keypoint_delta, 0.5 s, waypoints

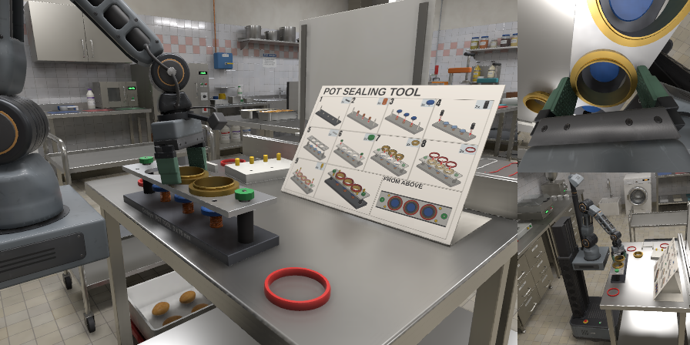R -148 167 682, 11 99 -3, -36 1 -93, 89. Base. Camera 273, 0 24 97, 100 1 0

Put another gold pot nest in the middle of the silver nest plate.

R500503501497501489503500508 B500500500
